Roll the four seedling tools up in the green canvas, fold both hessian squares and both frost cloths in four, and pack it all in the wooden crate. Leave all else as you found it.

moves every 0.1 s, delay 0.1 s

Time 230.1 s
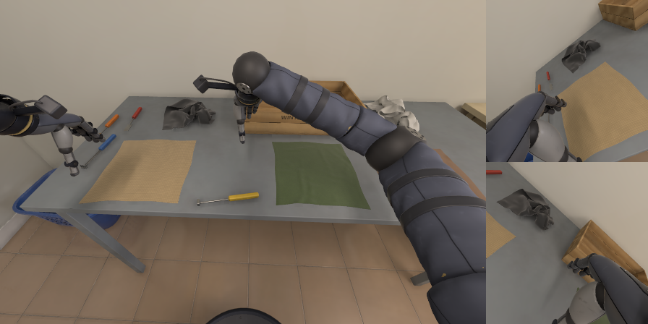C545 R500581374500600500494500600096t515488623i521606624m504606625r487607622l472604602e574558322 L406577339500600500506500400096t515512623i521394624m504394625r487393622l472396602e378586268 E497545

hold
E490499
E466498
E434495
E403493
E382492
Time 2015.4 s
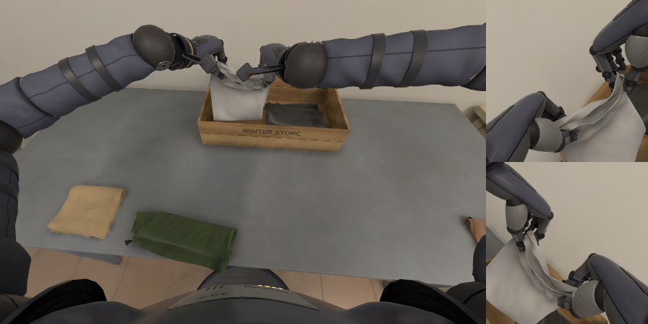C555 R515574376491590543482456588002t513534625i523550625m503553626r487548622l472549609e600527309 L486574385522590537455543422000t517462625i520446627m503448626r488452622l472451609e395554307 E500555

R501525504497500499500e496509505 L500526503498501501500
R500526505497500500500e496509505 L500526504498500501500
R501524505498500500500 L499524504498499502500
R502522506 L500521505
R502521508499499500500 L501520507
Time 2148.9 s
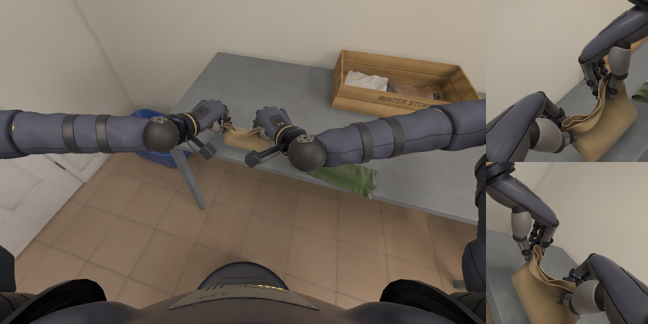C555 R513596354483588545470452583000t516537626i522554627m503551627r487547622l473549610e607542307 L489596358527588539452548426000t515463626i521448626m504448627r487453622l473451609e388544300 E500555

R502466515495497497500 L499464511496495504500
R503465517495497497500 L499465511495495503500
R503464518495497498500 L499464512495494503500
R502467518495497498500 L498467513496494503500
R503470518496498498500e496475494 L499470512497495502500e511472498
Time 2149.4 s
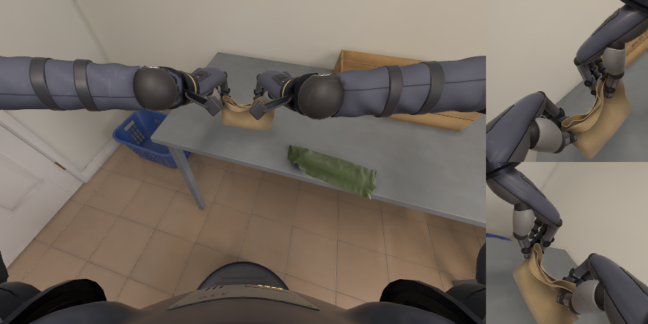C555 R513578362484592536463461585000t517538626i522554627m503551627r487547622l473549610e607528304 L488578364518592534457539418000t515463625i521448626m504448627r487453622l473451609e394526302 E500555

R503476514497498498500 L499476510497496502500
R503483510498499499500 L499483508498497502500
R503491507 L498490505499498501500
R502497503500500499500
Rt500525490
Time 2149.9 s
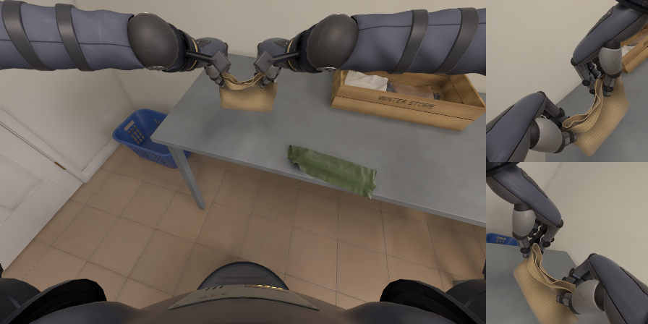C555 R513568368485594531460465585000t517538626i522555627m503550627r487547622l473549610e606521303 L488568367515594531460534415000t516463625i521448626m504448627r487453622l473451609e397518301 E500555

L498500501
hold
hold
hold
hold
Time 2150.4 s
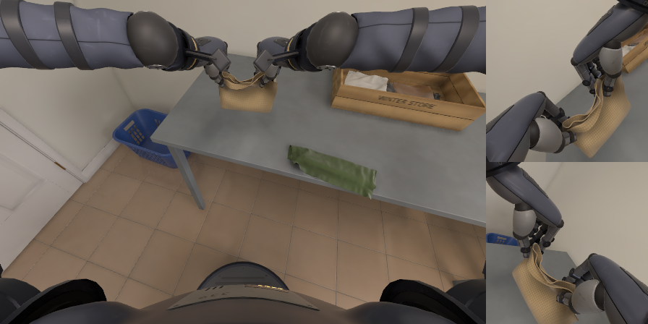C555 R513568367485594531460466585000t517538626i522555627m503550627r487547622l473549610e606521303 L488568368515594531460534415000t516463625i521448626m504448627r487453622l473451609e397518301 E500555

hold
hold
hold
hold
hold
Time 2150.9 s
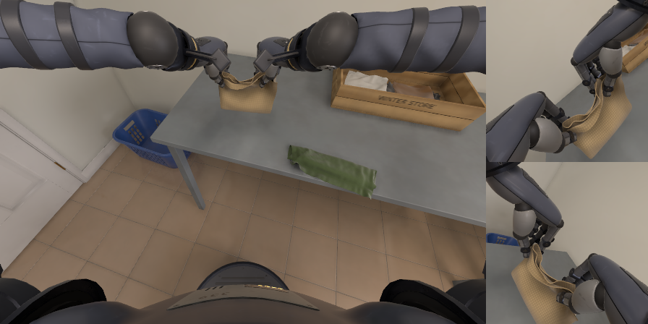C555 R513568367485594531460466585000t517538626i522555627m503550627r487547622l473549610e606521303 L488568368515594531460534415000t516463625i521448626m504448627r487453622l473451609e397518301 E500555

hold
hold
hold
hold
hold
B500500497
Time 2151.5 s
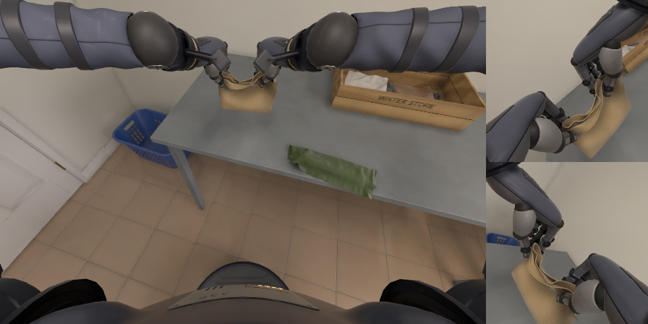C555 R513568367485594531460466585000t517538626i522555627m503550627r487547622l473549610e606521303 L488568368515594531460534415000t516463625i521448626m504448627r487453622l473451609e397518301 E500555

B501500491
B502500485
B503500479
R504501502 B503500473
L500500501 B503500466
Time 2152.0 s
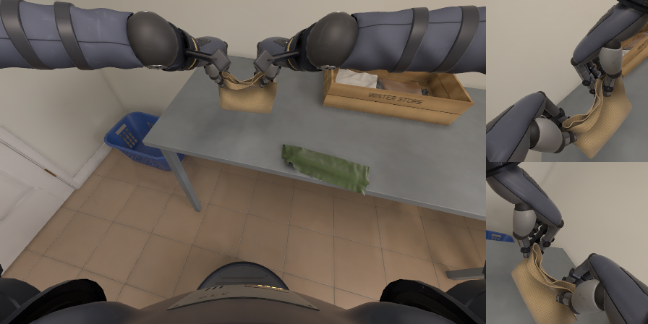C555 R513568367485594531460466585000t517538626i522555627m503550627r487547622l473549610e605521304 L488568368515594531460534415000t516463625i521448626m504448627r487453622l473451609e396518300 E500555

R504500501 B504500461
B505500456
B506500452
R503501502 B506500447
B507500442
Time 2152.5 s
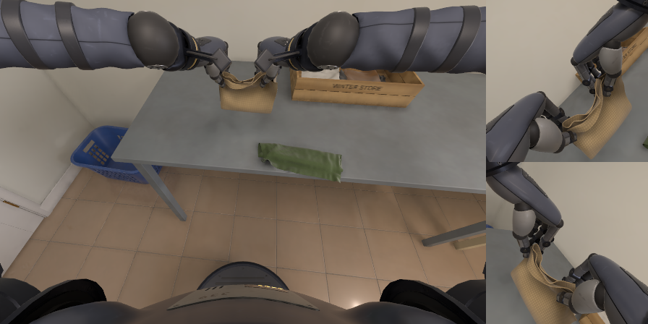C555 R514568367485594531460466585000t518539625i522555627m503550627r487547622l473549610e605521304 L488568368515594531461534415000t516463625i521448626m504449627r487453622l473451609e396518299 E500555

L500500501 B507500437
L500500501 B508500433
B508499430
R503501501 B508499427
B509499424
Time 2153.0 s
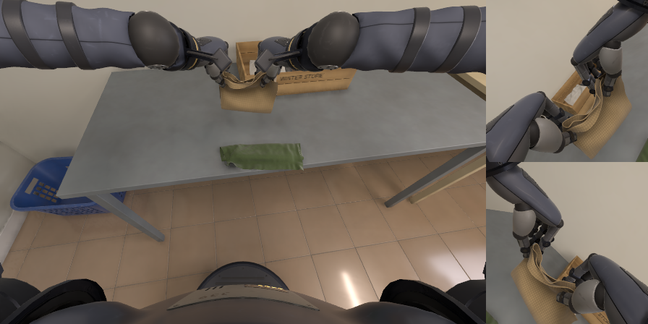C555 R514568368485594531460466585000t517539625i522555627m503550627r487547622l473549610e606521302 L489568368515594531461534415000t516463625i521448626m504449627r487453622l473451609e398518301 E500555

B509499422
B509499420
R503500501 B510499419
B510499417
B509499417
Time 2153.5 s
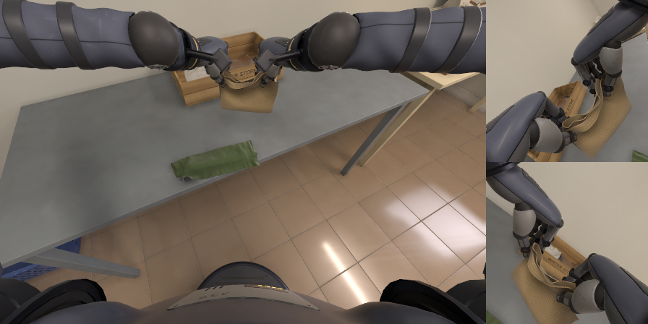C555 R514568367485594531460466585000t518539625i523555627m503550627r487547622l473549610e606521302 L489568368515594531461534415000t516463625i521447626m504449627r487453622l473451609e398518301 E500555

B509499417
B510499417
L499500500 B510499418
B509499420
B509499421
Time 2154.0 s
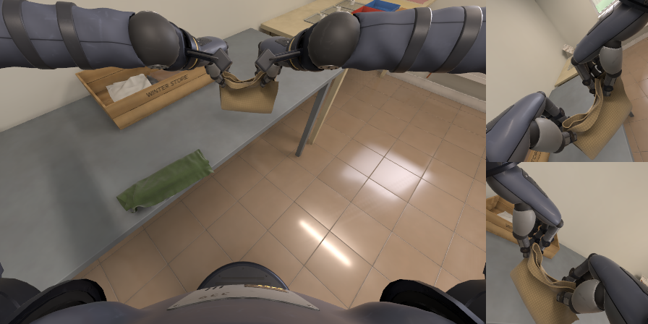C555 R514568367485594531460466585000t518539625i523555627m503550627r487547622l473549610e604521305 L489568368515594531461534415000t516462625i521447626m504449627r487453622l473451609e395518297 E500555

B509499423
B508499426
B508499429
B508499432
B507499436
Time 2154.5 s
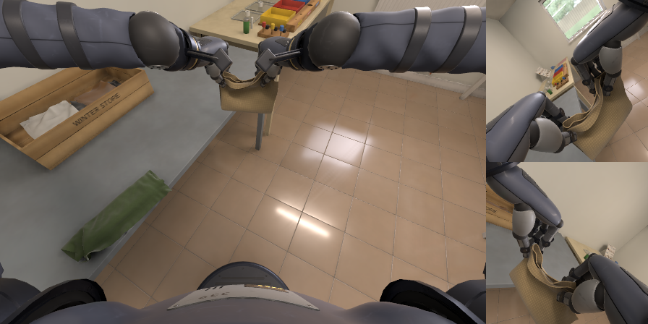C555 R514568368485594531460466585000t518539625i523556627m503549627r487547622l473549610e604521305 L489568368515594531461534415000t516462625i521447626m504449627r487453622l473451609e395518298 E500555

B507499440
B506499444
B506499449
B505499454
R501501501 L497500501 B504499459
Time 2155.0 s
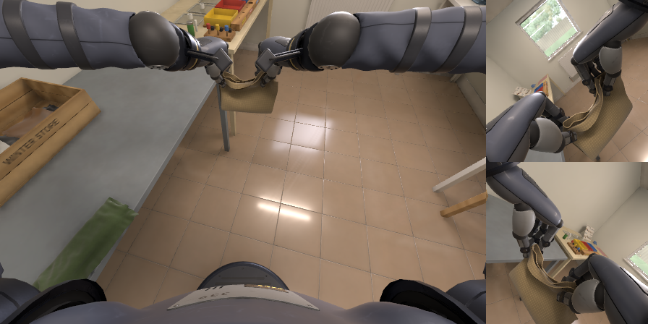C555 R514568368485594531460466585000t518539625i523556627m503549627r487547622l473549610e605521304 L489568368515594531461534415000t516462625i521447626m504449627r487453622l473451609e396518299 E500555

B504499464
R501500501 B504499470
B503499476
B501499482
R500500501 L497500500 B501499488
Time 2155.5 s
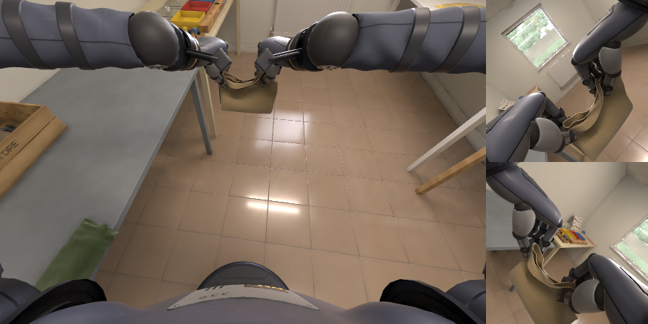C555 R514568368485594531460466585000t517540625i523556627m503549627r487547622l473549610e605521303 L488568368514594531461534415000t516462625i521447626m504449627r487453622l473451609e397518300 E500555

B501499494
B501499500
R502501501 B503499507
B506500516
B509500525
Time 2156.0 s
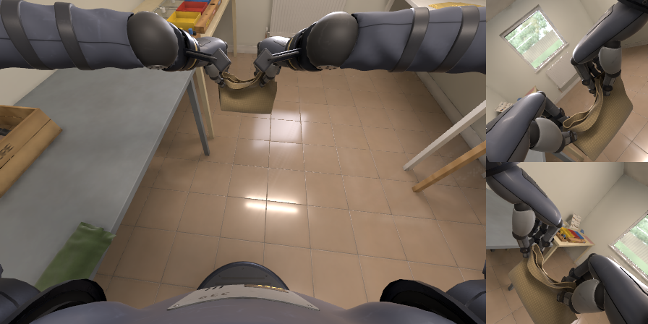C555 R513568368485594531460465585000t517540625i523556627m503549627r487547622l473549610e606521302 L488568368514594531461534415000t516462625i521447626m504449627r487453622l473451609e397518301 E500555

R500501503 L497500502 B512500533
B515500540
B518500547
L498501501 B521501554
B524501562
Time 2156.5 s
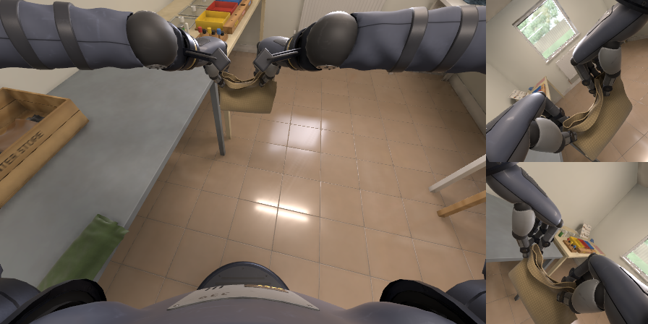C555 R513568368485594531460465585000t518540625i523556627m503549627r487547622l473549610e605521303 L488568368514594531460534415000t516462625i521447626m504449627r487453622l473451609e397518301 E500555

R500501501 L497501502 B526501568
B527502573
L497500501 B529502579
B531503581
B532503584
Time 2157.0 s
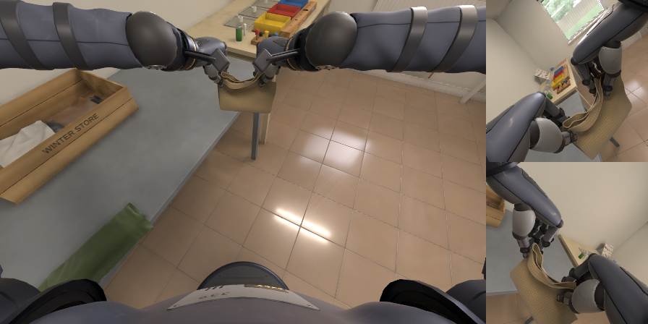C555 R513568368485594531460466585000t518540625i523556627m503549627r487547622l473549610e605521303 L488568368514594531460534415000t516462625i521447626m504449627r487453622l473451609e396518301 E500555

R501501502 B533503585
B534503585
B534504586
B534504586
B534504583
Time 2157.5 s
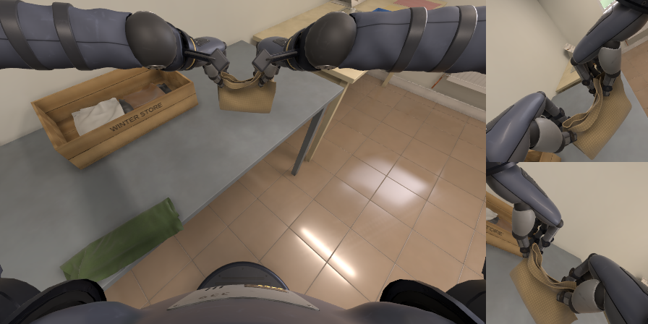C555 R513568368485594531460466585000t518540625i523556627m503549627r487547622l473549610e608521298 L487568367514594531460534415000t516462625i521447626m504449627r487453622l473451609e399518302 E500555

B533504580
R502500501500500500500 B532504577
B531503573
R502500500 B530503569
B528503566
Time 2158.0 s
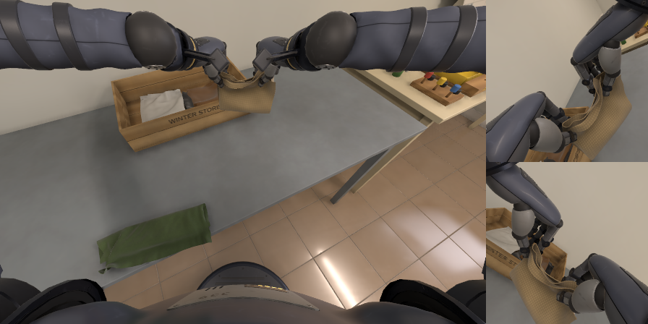C555 R513568368485594531460466585000t518540625i523556627m503549627r487547622l473549610e606521303 L488568368515594531460534415000t516462625i521447626m504449627r487453622l473451609e397518301 E500555

B526503561
R502500500 B524502555
B522502549
B519502544
B516502539
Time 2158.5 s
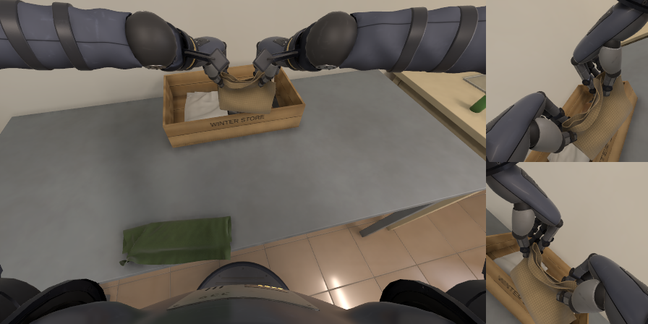C555 R513568368485594531459466585000t518540625i523556627m503549627r487547622l473549610e607522300 L488568367515594531460534415000t516462625i521447626m504449627r487453622l473451609e398518301 E500555

R503500500 L500499500 B513502532
B510502525
B507502518
R504500500 L501500500 B504501511
hold
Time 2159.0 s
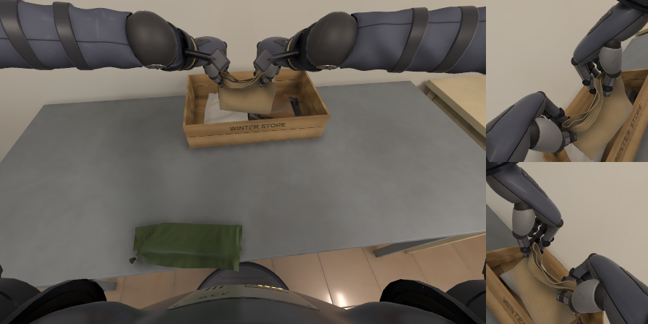C555 R513568368485594531460466585000t518540625i523556627m503549627r487547622l473549610e606522303 L488568367515594531461534415000t516462625i521447626m504449627r487453622l473451609e397518301 E500555

hold
hold
R502500501
hold
hold
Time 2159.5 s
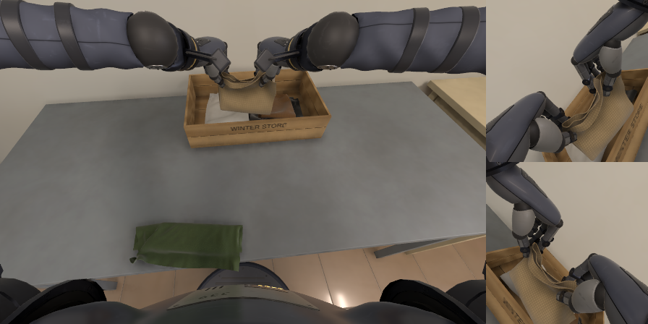C555 R513568368485594531460466585000t518540625i523556627m503549627r487547622l473549610e606522303 L488568368515594531461534415000t516462625i521447626m504449627r487453622l473451609e397518301 E500555

hold
hold
R500500500500500500500 L500500500 B500500500
hold
hold
hold
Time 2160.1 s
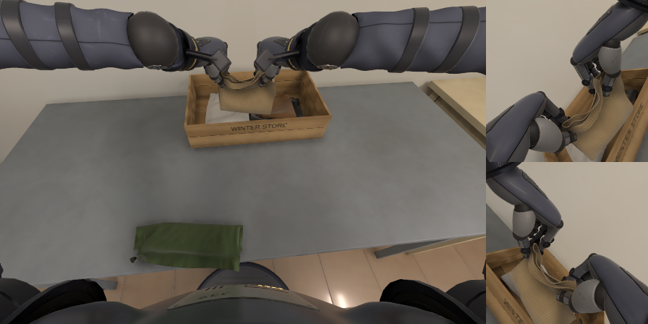C555 R513568367484594531459466585000t518540625i523556627m503549626r487547622l473549610e606522303 L488568367514594531461534415000t516462625i521447626m504449627r487453622l473451609e397518301 E500555

hold
hold
hold
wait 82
R495503509500499500500 L493503507500499500500
R488507519500498499500 L486507515
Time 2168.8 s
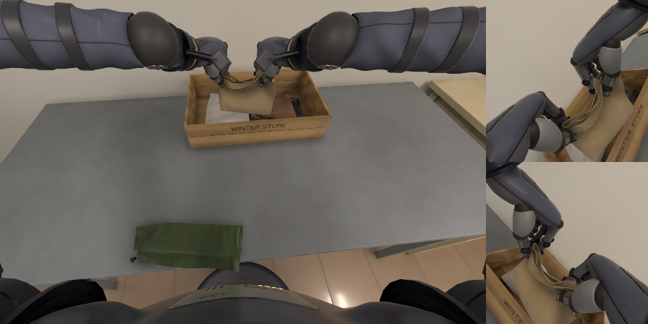C555 R513568368484594531459466585000t518540625i523556627m503549626r487547622l473549610e605522304 L488568368514594531461534415000t516462625i521447626m504449627r487453622l473451609e397519301 E500555

R482512528500497499500 L479512523500498500500
R479516533500496499500 L475515528499497500500
R481518531500497499500e475507517 L476517527499497500500
R485519527500497500500 L480518523500497501500
R490520522500498500500 L485519519500498501500e501508504
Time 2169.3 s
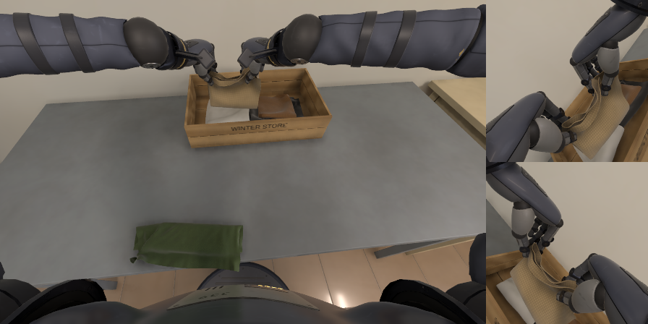C555 R503574381484594529454467582000t518540625i523556627m503549626r487547622l473549610e595525311 L478574379513594530464533413000t516462625i521447626m504449627r487453622l473451609e395524301 E500555

R495522518 L490521515e503507505
R499524514499500499500 L494525512499499501500e502512506
R501527510 L496527509e504515508
R502529509499501499500 L497529508499500501500
R502531508499501498500 L498530507499500501500
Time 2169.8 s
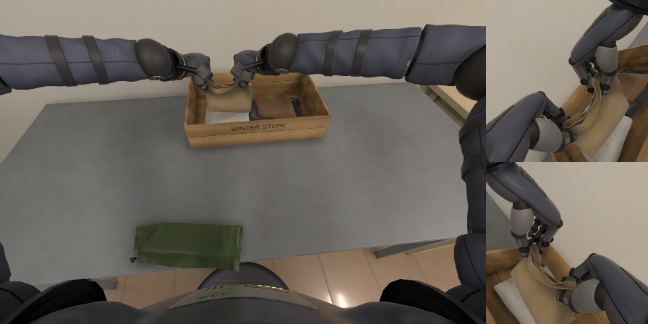C555 R499587389483595527452468582000t519540625i523556627m503549626r487547622l473549610e587532317 L474587387512595529465531412000t516462625i521447626m504449627r487453622l473451609e396529304 E500555

R502530507 L498529507
R503527507 L497527507499499501500
R503523509 L498523508
R502519511500500499500 L498519509
R502517512e491506504 L497517510e507507505
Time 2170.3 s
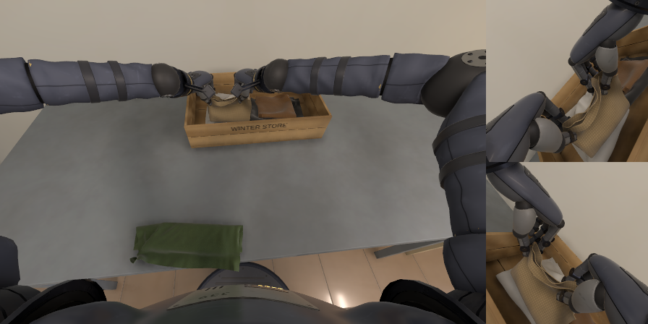C555 R499602394484595525451470582000t519540625i523556627m503549626r487547622l473549610e583542320 L473602391511596527465529411000t516462625i521447626m504449627r487453622l473451609e399539309 E500555

R502515512 L496515512
R502513513 L496513512
R502513513 L497513512
R502513513 L497512512
R502513513 L496512512
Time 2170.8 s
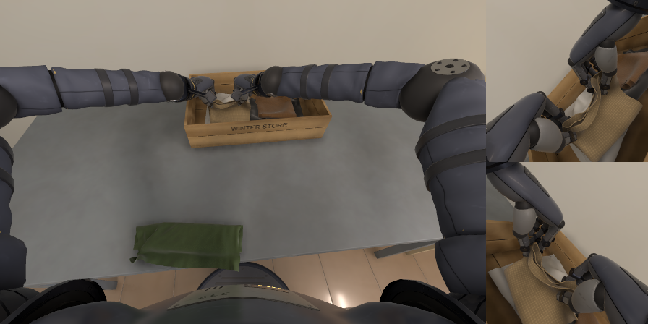C555 R498609399484596525451470582000t519540625i523556627m503549626r487547622l473549610e579545321 L473609397511596527465529411000t516462625i521447626m504449627r487453622l473451609e403542311 E500555

R502512513 L496512512501500500500
R502512513501501500500 L497512512
R502512512 L496511511501500500500
R502511512502501500500 L496511511502500500500
R502511512 L497511511502500500500
